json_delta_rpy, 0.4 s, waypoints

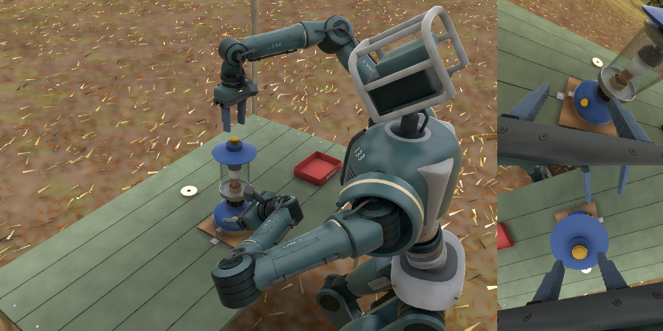R 490 -51 375, 0 1 -100, 31 95 1, 51. L 428 71 173, 80 -34 -48, -28 -94 21, 90. Base. Camera 16 1014 1015, 31 -77 -56, -93 -37 0

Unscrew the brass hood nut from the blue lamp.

{"right": {"position": {"x": -0.3, "y": 0.3, "z": 0.5}, "rotation": {"roll": -0.9, "pitch": 0.2, "yaw": -48.1}}, "left": {"position": {"x": -10.3, "y": -42.0, "z": -31.4}, "rotation": {"roll": 0.9, "pitch": -17.5, "yaw": -3.9}}, "base": {"forward": -0.2, "left": -0.1, "turn_left": 0.0}}
